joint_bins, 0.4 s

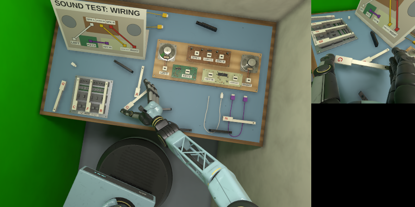R joints 53 53 48 140 -71 -20 68, 555 144 83, 35 75 -56, 93 -36 10, 152, tips 0 -95 175, 30 90 178, 0 90 178, -30 95 176. Torso joints 541. Base. Camera 500 14 1205, 6 3 -100, 39 -92 -1

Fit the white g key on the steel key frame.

100 129 137 119 49 146 198 255 128 128 128 128 128 128 128 128 128 128 128 128 129 128 128 128
